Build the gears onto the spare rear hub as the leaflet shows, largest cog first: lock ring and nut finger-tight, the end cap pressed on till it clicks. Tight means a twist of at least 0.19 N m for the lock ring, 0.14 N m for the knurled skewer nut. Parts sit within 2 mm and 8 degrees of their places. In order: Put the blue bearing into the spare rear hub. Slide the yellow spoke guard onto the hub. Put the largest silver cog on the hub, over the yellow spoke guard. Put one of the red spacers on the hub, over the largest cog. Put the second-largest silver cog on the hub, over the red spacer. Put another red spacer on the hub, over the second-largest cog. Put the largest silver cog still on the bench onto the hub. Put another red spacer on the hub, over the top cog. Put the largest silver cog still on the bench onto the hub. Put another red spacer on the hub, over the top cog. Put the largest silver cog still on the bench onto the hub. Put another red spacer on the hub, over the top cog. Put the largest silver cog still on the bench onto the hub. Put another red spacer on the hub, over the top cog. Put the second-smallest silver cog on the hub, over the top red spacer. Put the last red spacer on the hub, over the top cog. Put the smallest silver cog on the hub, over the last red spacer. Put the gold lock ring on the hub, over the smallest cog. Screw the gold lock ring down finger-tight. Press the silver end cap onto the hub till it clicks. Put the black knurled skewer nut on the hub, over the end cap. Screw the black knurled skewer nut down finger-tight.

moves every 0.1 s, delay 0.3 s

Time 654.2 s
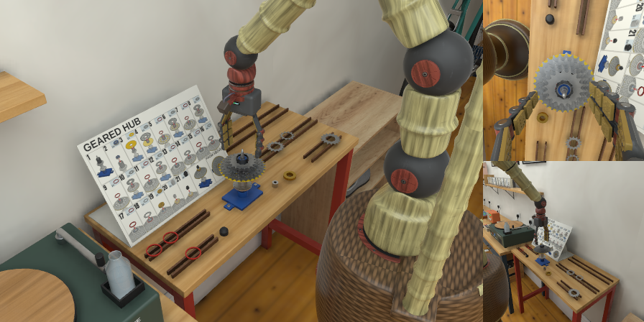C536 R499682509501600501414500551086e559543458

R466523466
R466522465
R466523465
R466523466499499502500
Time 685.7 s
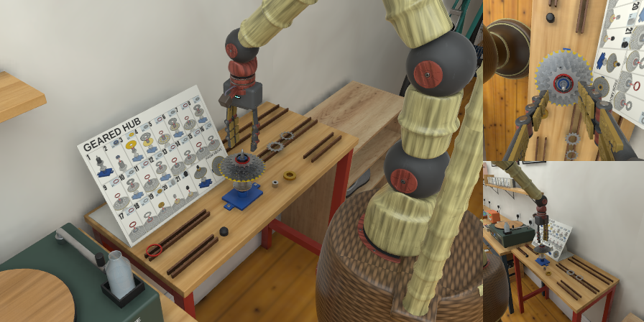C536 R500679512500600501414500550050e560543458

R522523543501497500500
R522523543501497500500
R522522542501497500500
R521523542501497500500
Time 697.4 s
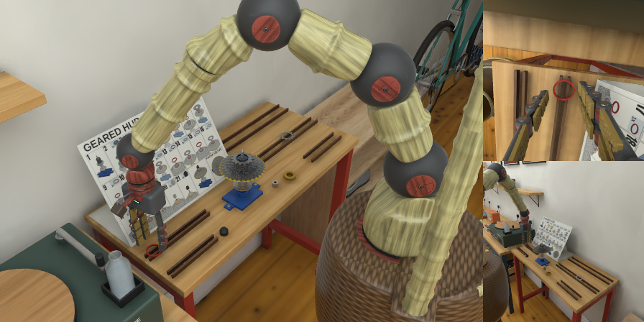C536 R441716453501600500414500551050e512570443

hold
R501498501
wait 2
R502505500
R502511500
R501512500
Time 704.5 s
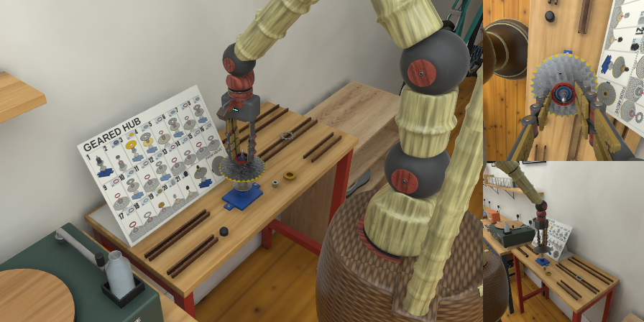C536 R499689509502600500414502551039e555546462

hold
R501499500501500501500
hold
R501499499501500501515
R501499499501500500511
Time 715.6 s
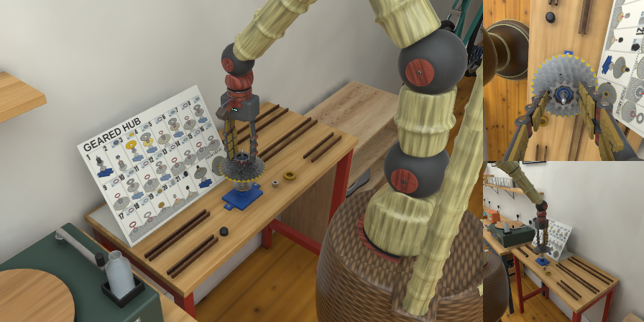C536 R499689509503600499414503551051e554546462

hold
hold
hold
R501500499500500499515
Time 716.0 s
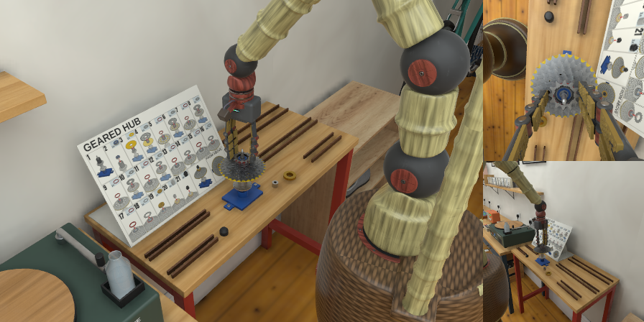C536 R499689509500600501414499551051e556546461

R502499499500500499511
hold
hold
R500499500
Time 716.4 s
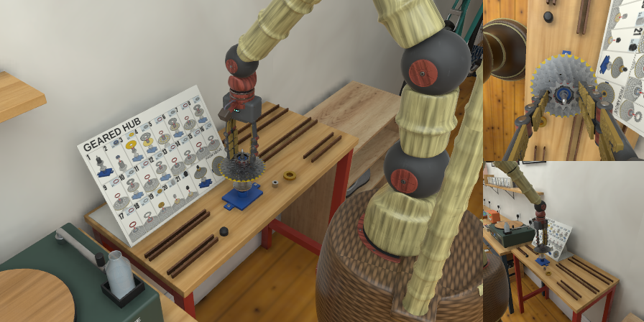C536 R499689509500600501414499551051e556546461

hold
R500494500
R501485500
R503475501500499501500
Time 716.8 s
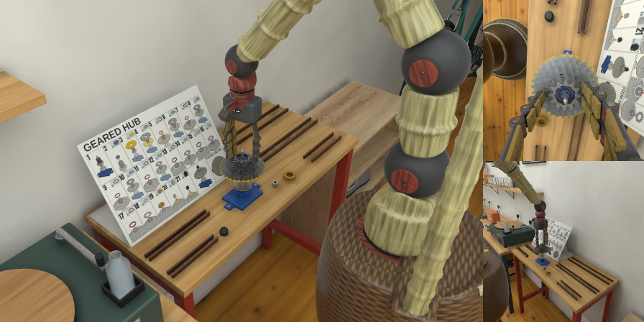C536 R499689509501600501414500551062e556546461

R505467502500498501500
R510471504499495500486
R516484509499490499500
R521498513500486499500
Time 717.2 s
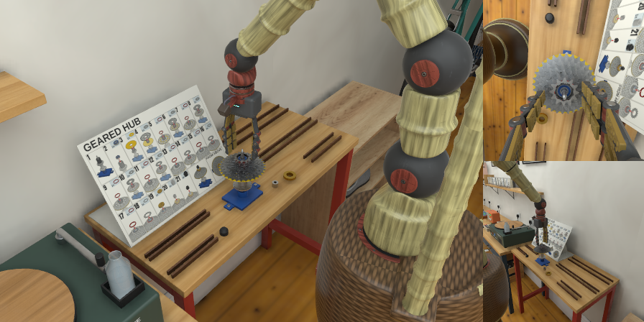C536 R499684509500600501414499550062e559544459

R525507516500483500500
R526512516500482500500
R526516515500482500500
R524519514501482499500
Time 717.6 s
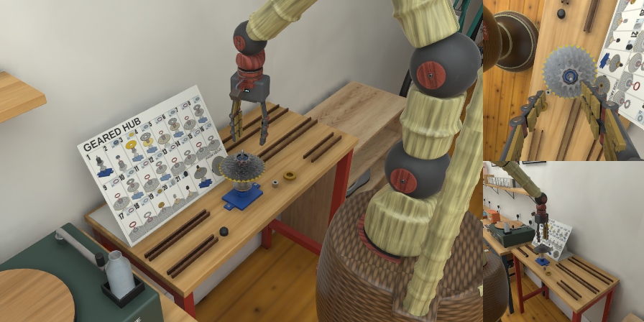C536 R505676513500600501407500538058e564541457

R523522512501481499500
R521524511500481500500
R521525512500481500500
R522526513501481500500
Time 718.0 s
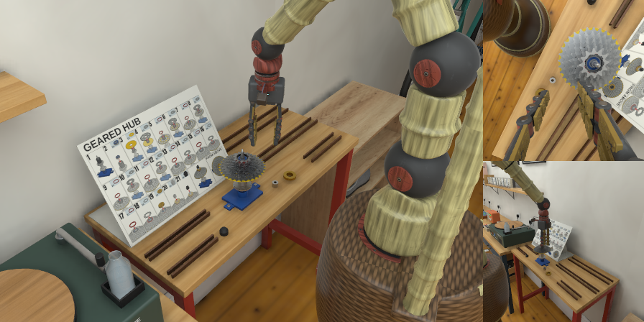C536 R516683520500600500401500512048e565543461

R522526512501482500500
R521525511501482499500
R521524511501482499500
R519526510501483500500
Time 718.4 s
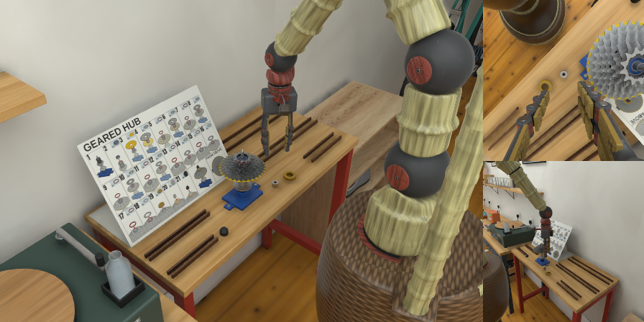C536 R525695525500600500402500483048e564547469

R515530508501487500500
R509527505501492500500
R505520501501496500500
R502511499
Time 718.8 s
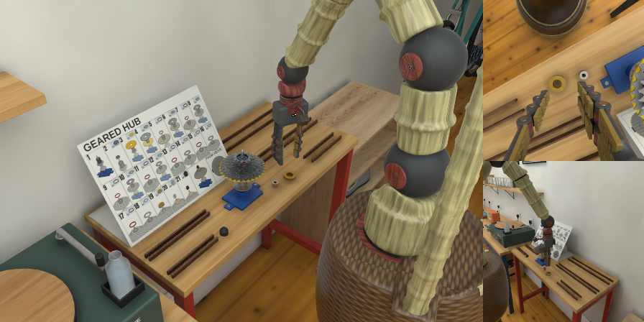C536 R534707530500600500410500457048e563552478

R501504498
hold
hold
hold
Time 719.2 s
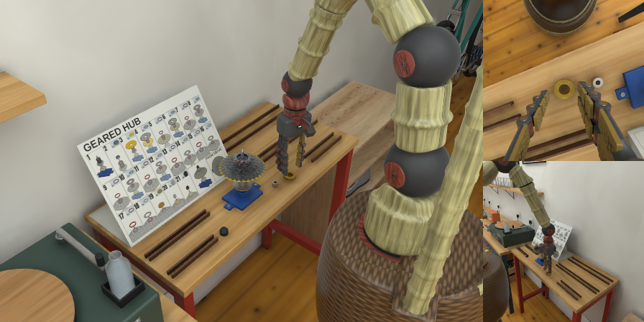C536 R536717532500600500413500450048e561557485

hold
R500498499
R499498499
hold
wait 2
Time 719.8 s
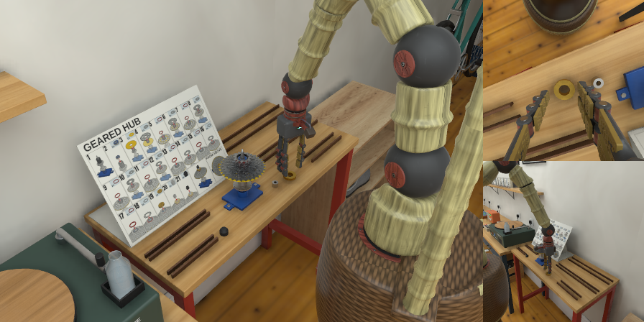C536 R536717532500600500413500450048e561557485

R501506498
R501513498
R501515499
R500510500
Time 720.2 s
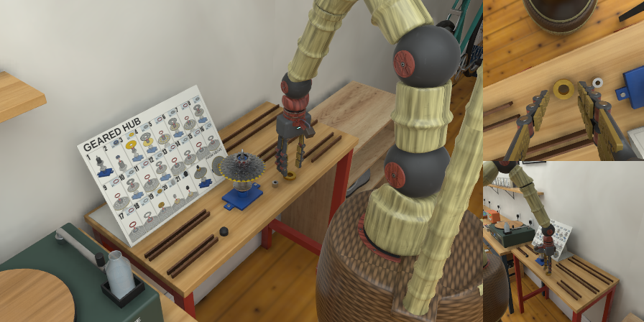C536 R536717532500600501413500450048e561557485

R500504499500500500500
hold
R501499498
R501499498500500500479
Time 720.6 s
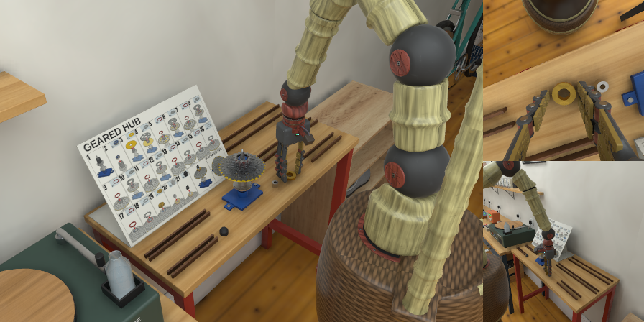C536 R536723532500600500413500450048e559561489

hold
hold
hold
hold
hold
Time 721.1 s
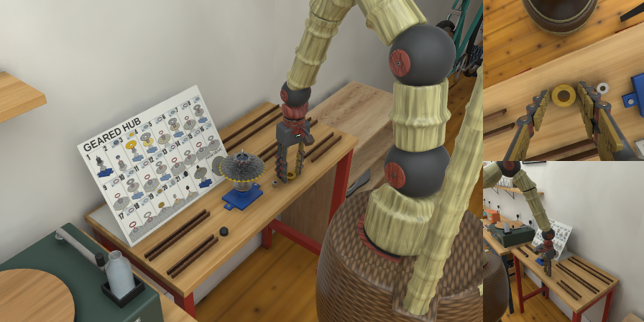C536 R536723532500600500413500451048e558562489

hold
hold
hold
hold
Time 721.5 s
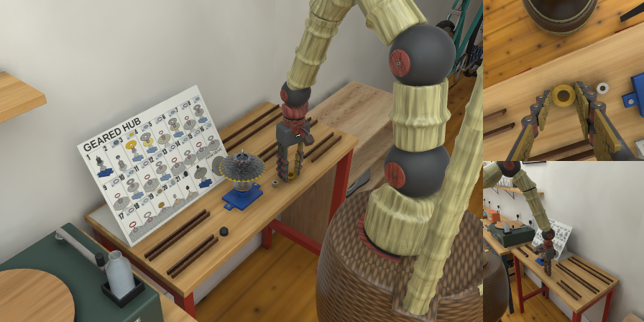C536 R536723532500600500413500451039e558562489

R500497499
R500489499
R500480499500499500500
R498472498500496500500
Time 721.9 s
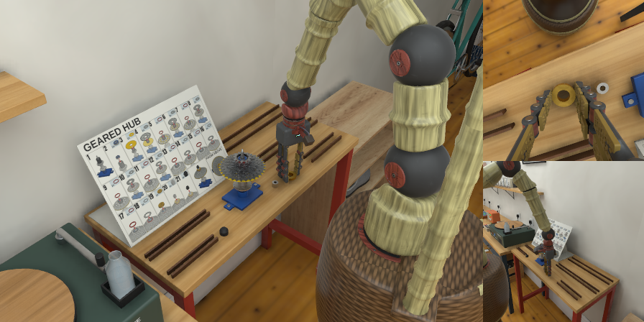C536 R536723532500600500413500451038e558562489

R495467496500493500500
R492470494500488500500
R489476492500484500500
R487479492500483500500
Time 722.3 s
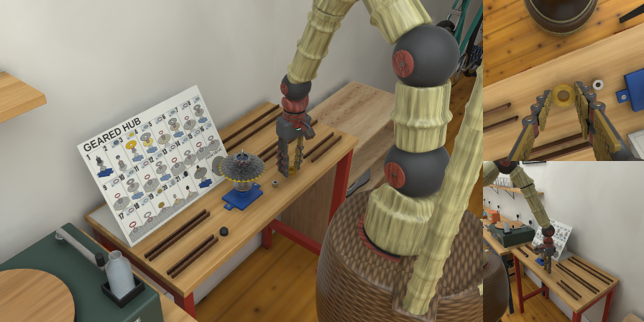C536 R536716531500600500414500448038e561557485

R487479491500482500500
R487478491500482500500
R488477491499482500500
R488477491499482500500
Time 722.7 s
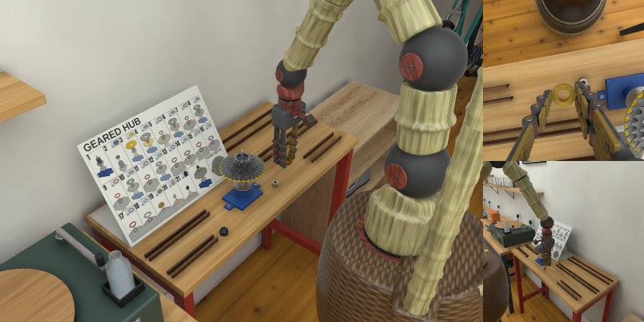C536 R531706529500600501427501431038e562551476

R487478491499482500500
R487479491500482500500
R487478491500481500500
R487478491500481500500
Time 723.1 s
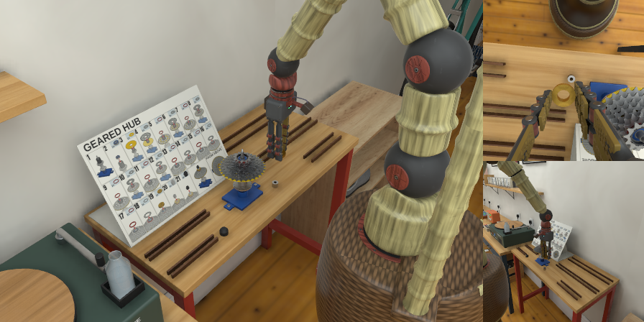C536 R525696525500600500449500414038e563547470

R487478491499482501500
R488478491499482501500
R487479491500482500500
R486480491500482500500
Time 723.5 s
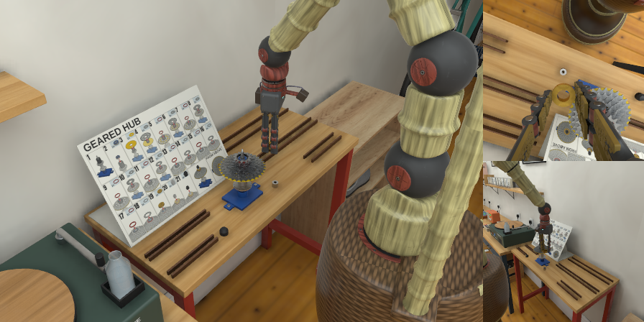C536 R519688522501600501475501403038e565544464

R485482490500482500500
R485485490499482500500
R484487489499482500500
R483490489500482501500
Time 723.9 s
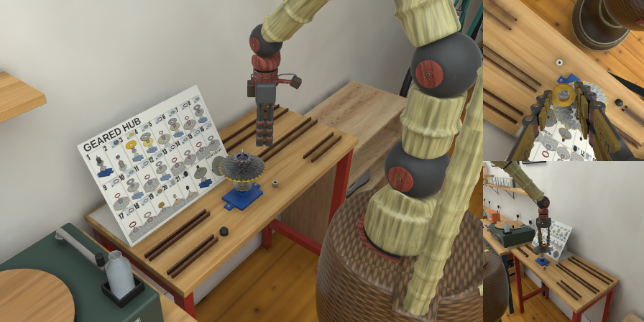C536 R513679518500600501502501400038e566542459

R483493488500483501500
R486495490500487500500
R490497492500490500500
R492500494499492501500
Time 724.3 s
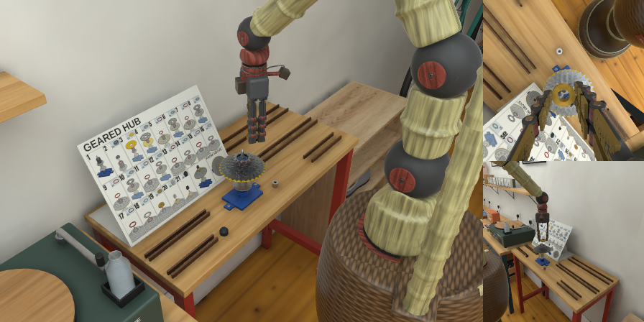C536 R506674514501600501529500404038e565541456

R494503496499494501500
R495512497500495500500
R497521497500496500500
R499522497
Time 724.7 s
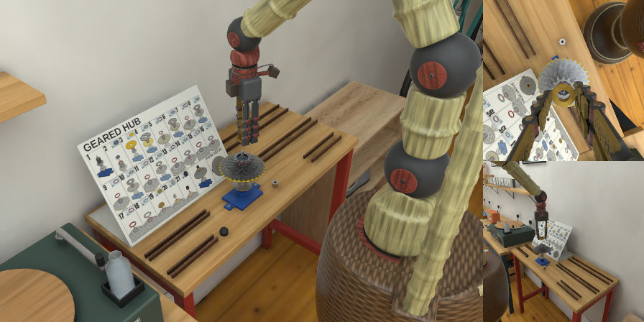C536 R501673510500600500545500411038e563541455

R500515499
R502507499
R502501499
hold
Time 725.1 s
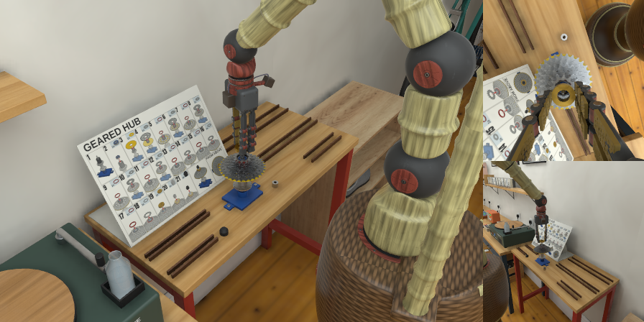C536 R499681509501600500550499413038e559544458

hold
R501502500
R501505501
R501506501
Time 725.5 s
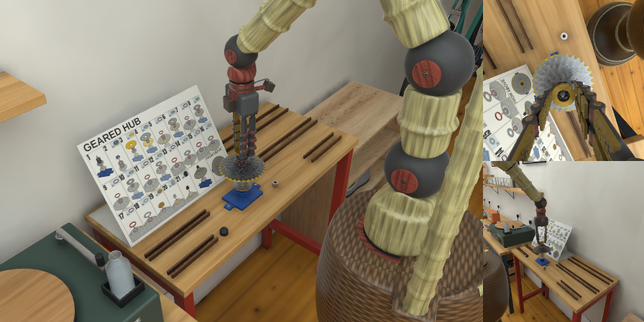C536 R499683509500600500550500413038e558544459

R501504500
R501502499
R501501499
R501500499
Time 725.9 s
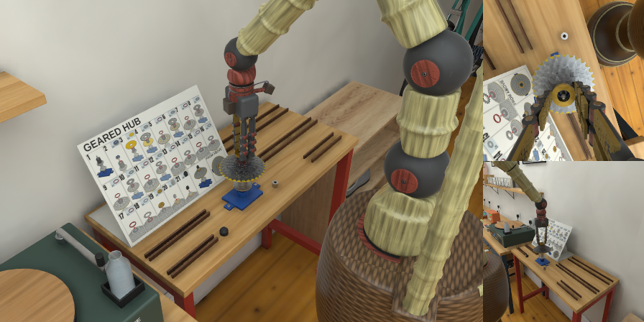C536 R499685509500600500550500413038e557545460

hold
hold
R501500500500523500500
R501500500500546500500
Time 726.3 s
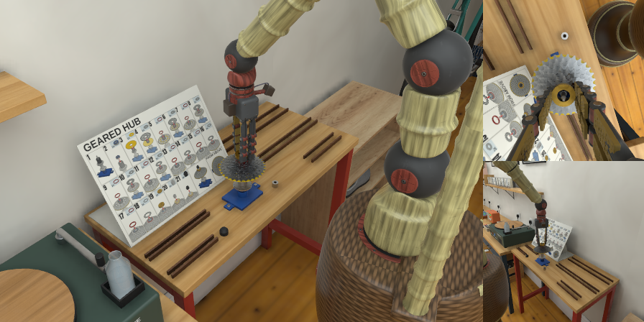C536 R499686509500600500550500413038e557545460

R501500500501554500500
R501500500501555500500
R501500500500555500500
R501500500501555500500
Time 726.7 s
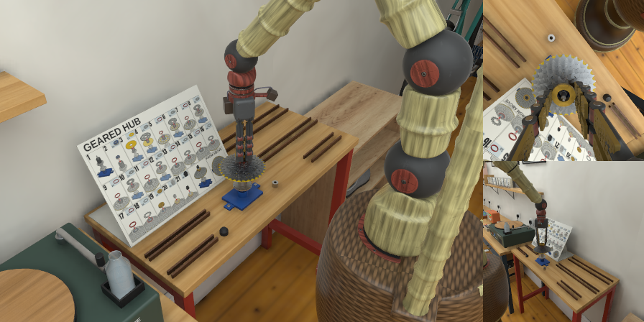C536 R499686509500600500509500400038e557545460

R501500500501555500500
R501500500501555500500
R501500500501555500500
R501500500501555500500
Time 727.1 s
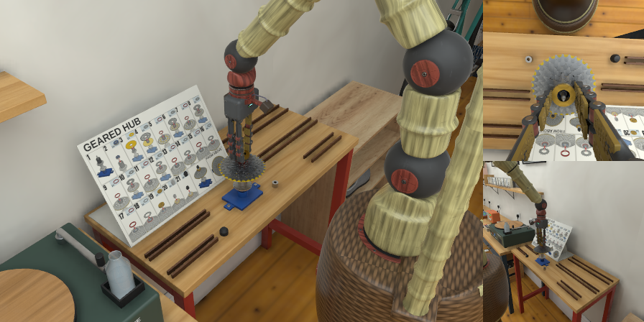C536 R499686509500600500434500425038e557545460

R501500500500555500500
R501500500500555500500
R501500500501555500500
R501500500501556500500
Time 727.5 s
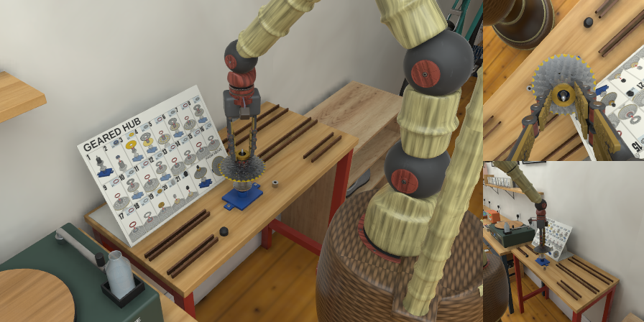C536 R499686509500600500400500496038e557545460

R501500500500556500500
R501500500500555500500
R501500500501555500500
R501500500501555500500
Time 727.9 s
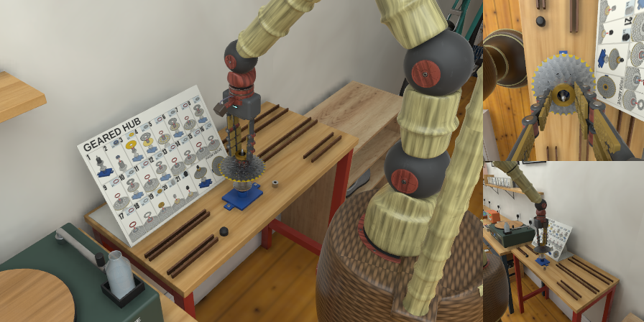C536 R499686509500600500429500571038e557546460

R501500500501555500500
R501500500501551500500
R501500500501533500500
hold
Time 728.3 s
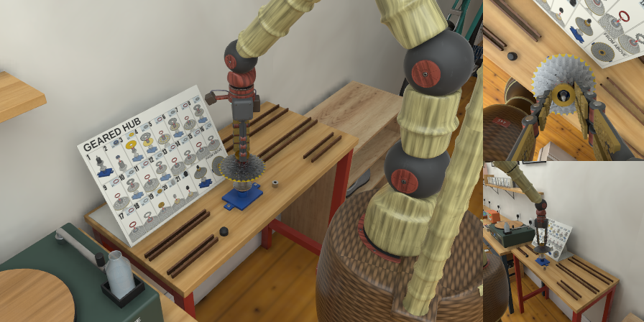C536 R499687509500600500503500600038e557546460

hold
hold
R501500500500501500515
R501500500500501500511e495497503
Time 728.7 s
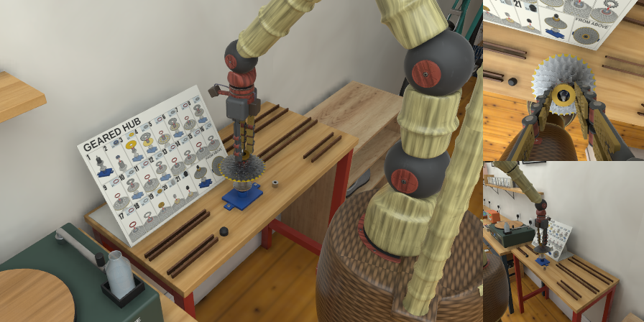C536 R499687509500600500541500591038e557546460

R501500500501500500500e495498503
Re496499503
hold
hold
hold
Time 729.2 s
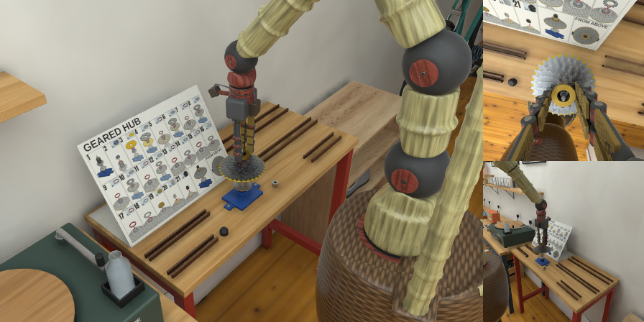C536 R499687509500600500541500591043e556545461

hold
R500498499500488500500
R501498499500468500500
R501498500500453500500
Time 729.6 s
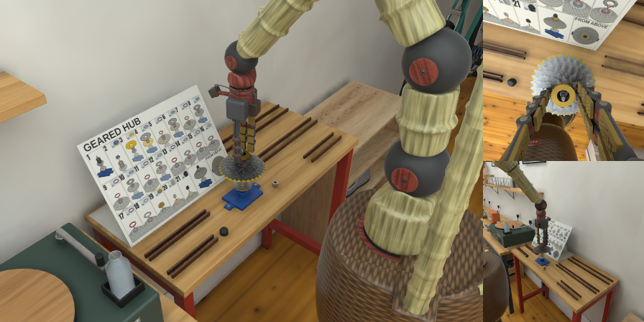C536 R499687509500600500541500591049e556545461

R501498500500448500500
R501498500500448500500
R501498499500448500500
R501499499500448500500
